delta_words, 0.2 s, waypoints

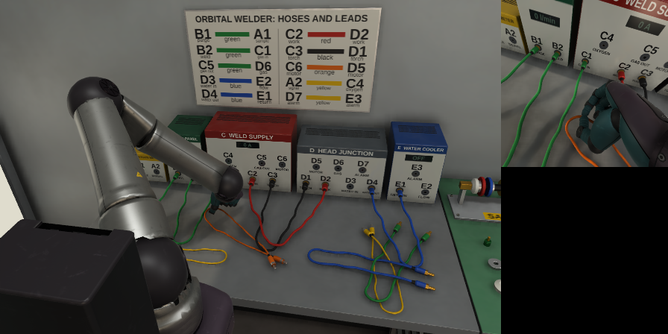R -141 723 946, -39 91 13, 30 0 95, 0, tips 18 38 106, 19 52 107, 7 44 65, -10 42 57, -22 41 52. Base. Camera 761, -3 53 85, 100 5 0

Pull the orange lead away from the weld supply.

R right 2 up 19 near 3t500505498i501495498m500501499r500499500l500500500 B500500500
